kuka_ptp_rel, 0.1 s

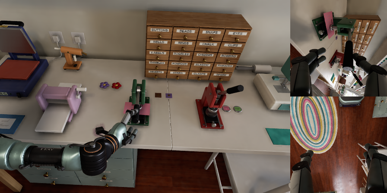R joints 57 0 58 0 -115 -90, 657 -238 322, 0 0 -100, 0 100 0, 126, tips 0 -75 146, 12 74 147, -12 74 147. L joints -9 -2 100 -68 -66 -97, 462 422 165, 40 84 -37, 10 36 93, 68, tips 0 45 146, 12 -40 147, -12 -41 146. Torso joints 849. Camera 505 -22 749, -1 71 -71, 100 4 3

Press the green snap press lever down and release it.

R: PTP_REL {A1 0.11, A2 0.01, A3 -0.27, A4 0.01, A5 0.13, A6 0.00}
L: PTP_REL {A1 0.36, A2 -0.26, A3 -2.08, A4 -1.46, A5 0.18, A6 0.71}
L: GRIP(57.8)
L: SET_thumb({thumb_x 0.0, thumb_y -1.3, thumb_z 0.2})
